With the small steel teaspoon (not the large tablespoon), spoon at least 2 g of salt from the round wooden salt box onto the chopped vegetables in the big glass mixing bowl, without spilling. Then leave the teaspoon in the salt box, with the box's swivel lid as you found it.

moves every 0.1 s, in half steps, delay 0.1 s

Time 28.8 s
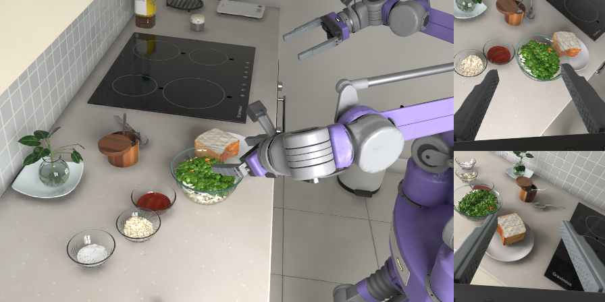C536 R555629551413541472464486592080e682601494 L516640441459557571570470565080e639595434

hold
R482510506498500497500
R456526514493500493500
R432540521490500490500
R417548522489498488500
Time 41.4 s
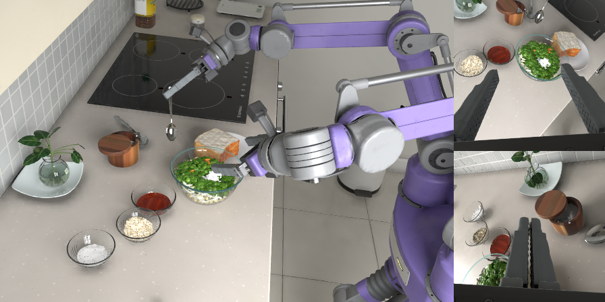C536 R471657525428548450479553582002e614610533 L516640441459557571570470565080e639595434

R427516559479508498500
R425516560479508498500
R430520557480508497500
R440522550484506499500
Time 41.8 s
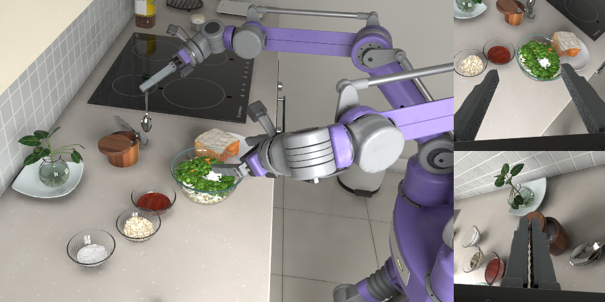C536 R454661538426542448486567573002e598627541 L516640441459557571570470565080e639595434

R455524537493504500500
R470526524497502500500
R486516512
hold
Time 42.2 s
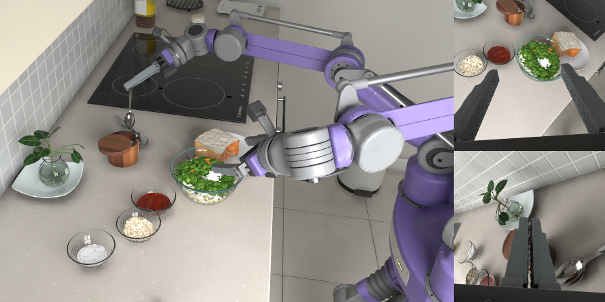C536 R445667545425540447488571570002e590640545 L516640441459557571570470565080e639595434

hold
hold
R498516497497500500500
R494532495494500499500
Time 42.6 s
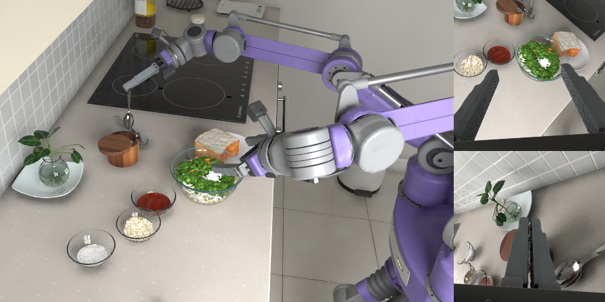C536 R445667545425540447488571570002e590640545 L516640441459557571570470565080e639595434

R493536490493500500500
R494534487494500499500
R495532486497500500500
R496528483497500500500
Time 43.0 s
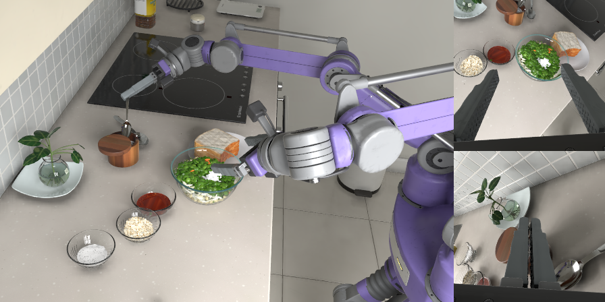C536 R444675543425538445489574566002e589642545 L516640441459557571570470565080e639595434

R496526483497500500500
R498526484497500500500
R498524484496500501500
R500522483
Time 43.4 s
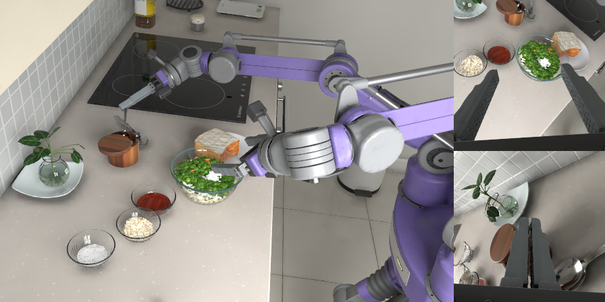C536 R443681539425536444489575565002e588643544 L516640441459557571570470565080e639595434

R500522483497500500500
R498520484
R498518487499500498500
R499516488
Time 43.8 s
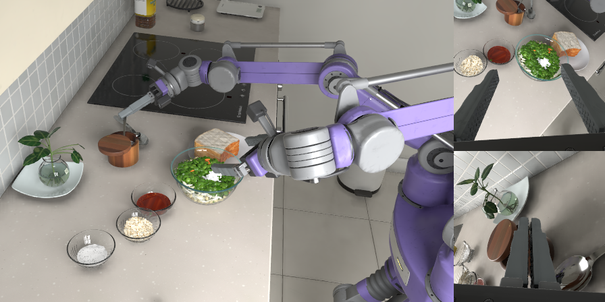C536 R443685535425535444489577563002e588643542 L516640441459557571570470565080e639595434

R500510493500500500500
hold
R499502498
hold
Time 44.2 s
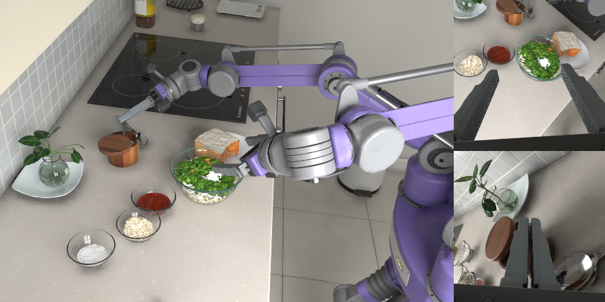C536 R443687534425534443489578562003e588644542 L516640441459557571570470565080e639595434

hold
hold
hold
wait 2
R500500500500500500540
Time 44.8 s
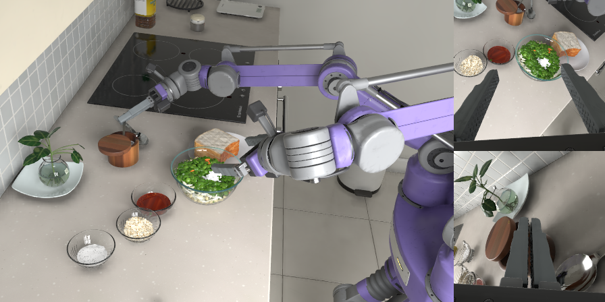C536 R443687534425535443489578562003e588644542 L516640441459557571570470565080e639595434

R501500502500500500540
R502500503502500499540
R505498504503500500540
R513494511501500502540
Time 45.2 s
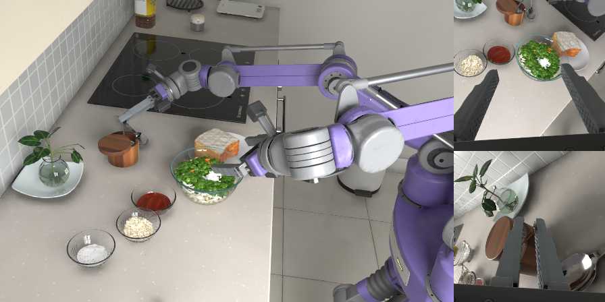C536 R443687534425535443489578562028e588643542 L516640441459557571570470565080e639595434

R523488518500500500540
R538478527504498499530
R551468530512496499500
R547460525520494501500
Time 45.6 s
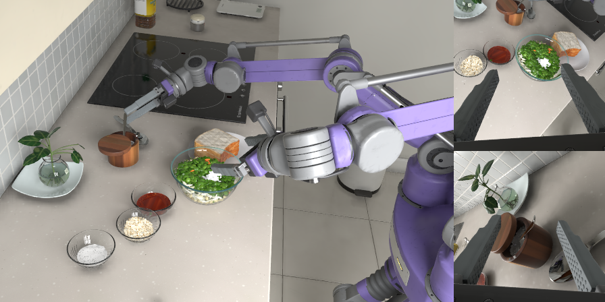C536 R450683539426536444488576564080e594634543 L516640441459557571570470565080e639595434

R539456517528492502500
R535456512531490502500
R535456512532490500500
R535454512532490500500
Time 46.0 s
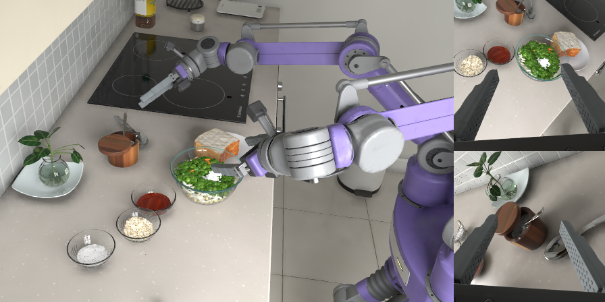C536 R459673543428546448483560578080e601624542 L516640441459557571570470565080e639595434

R535454512533490501500
R534456513531490502500
R531458512528490502500
R525466511523492501500
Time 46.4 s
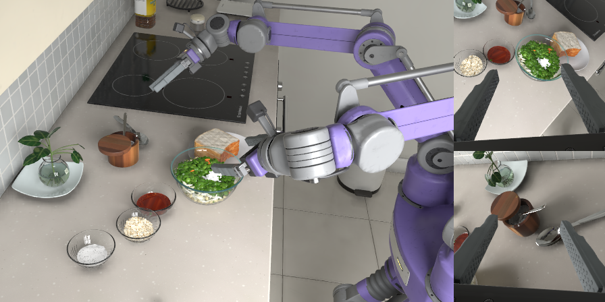C536 R466663546431557455476540589080e608616539 L516640441459557571570470565080e639595434

R519476509517494500500
R510488503510498500500
R503496500
hold
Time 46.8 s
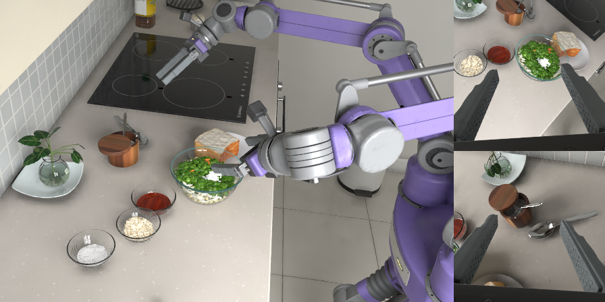C536 R470659547433562460472530591080e610614538 L516640441459557571570470565080e639595434

hold
hold
hold
hold
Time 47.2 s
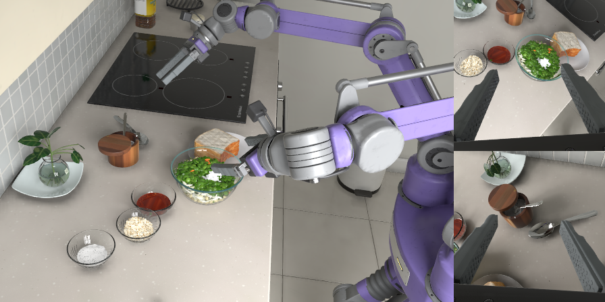C536 R470659548432562460472530591080e610614538 L516640441459557571570470565080e639595434

hold
hold
hold
hold
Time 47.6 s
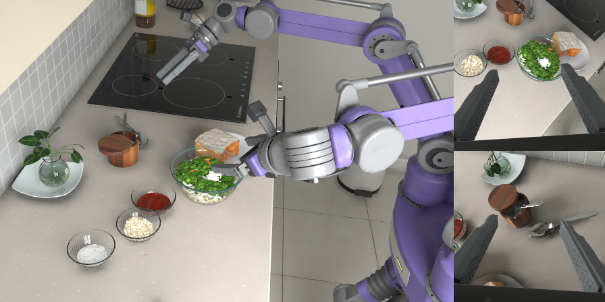C536 R470659548432562460472530591080e610614538 L516640441459557571570470565080e639595434

done
